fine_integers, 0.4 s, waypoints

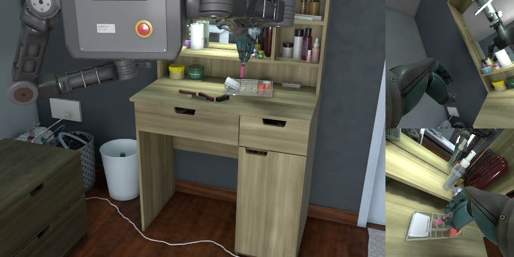R 683 -361 908, 0 0 -100, 86 -51 0, 7, tips 15 35 123, 24 58 125, 6 57 125, -10 43 56. L 443 103 955, 80 7 -60, -56 -31 -77, 32, tips 15 -23 124, 24 -70 126, 7 -70 125, -10 -40 66. Base. Camera -1292 -291 1417, 92 7 -40, 8 -100 0
68330,-36133,90776,27266,15517,-36,680,1494,3546,12345,2430,5774,12498,640,5679,12458,-997,4273,5587,44308,10346,95522,-19593,13698,-9142,3215,1467,-2311,12409,2384,-7008,12572,675,-7042,12510,-998,-4034,6573,0,0,0

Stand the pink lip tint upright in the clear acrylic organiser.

68622,-36268,88691,26685,15174,-712,0,1673,4669,11956,2227,4941,12203,626,5143,12206,-993,4192,5661,44301,10340,95524,-19594,13697,-9142,3264,1438,-2231,12412,2330,-7070,12570,676,-7122,12563,-1024,-4058,6563,-6,7,-2
